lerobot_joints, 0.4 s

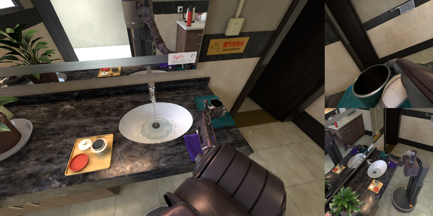R joints -1 23 44 75 -46 -51 146, 278 -689 63, 54 -73 -42, -81 -59 0, 81, tips 13 -18 99, 18 97 99, 3 98 101, -11 98 97, -24 95 80. Torso joints 720. Base. Head -44 46. Camera 108 -60 638, 49 -48 -72, -70 -71 0
{"j1.pos": -1.4, "j2.pos": 23.4, "j3.pos": 44.2, "j4.pos": 75.4, "j5.pos": -46.0, "j6.pos": -51.0, "j7.pos": 146.3, "grip.pos": 100, "thumb_x.pos": 13.0, "thumb_y.pos": -18.2, "thumb_z.pos": 98.9, "index_x.pos": 17.7, "index_y.pos": 97.2, "index_z.pos": 99.5, "middle_x.pos": 3.3, "middle_y.pos": 98.0, "middle_z.pos": 100.8, "ring_x.pos": -10.6, "ring_y.pos": 97.8, "ring_z.pos": 97.3, "little_x.pos": -23.6, "little_y.pos": 95.1, "little_z.pos": 80.5, "t1.pos": 720.1, "forward.pos": 0.0, "left.pos": 0.0, "turn_left.pos": 0.0, "pan.pos": -44.5, "tilt.pos": 46.3}

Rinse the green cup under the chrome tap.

{"j1.pos": -0.7, "j2.pos": 23.9, "j3.pos": 44.1, "j4.pos": 73.8, "j5.pos": -46.4, "j6.pos": -50.4, "j7.pos": 146.8, "grip.pos": 100, "thumb_x.pos": 12.8, "thumb_y.pos": -18.7, "thumb_z.pos": 99.3, "index_x.pos": 17.7, "index_y.pos": 97.8, "index_z.pos": 99.5, "middle_x.pos": 3.3, "middle_y.pos": 98.1, "middle_z.pos": 100.7, "ring_x.pos": -10.6, "ring_y.pos": 97.7, "ring_z.pos": 97.3, "little_x.pos": -23.6, "little_y.pos": 95.3, "little_z.pos": 80.6, "t1.pos": 720.1, "forward.pos": 0.1, "left.pos": 0.0, "turn_left.pos": 0.0, "pan.pos": -44.4, "tilt.pos": 46.3}
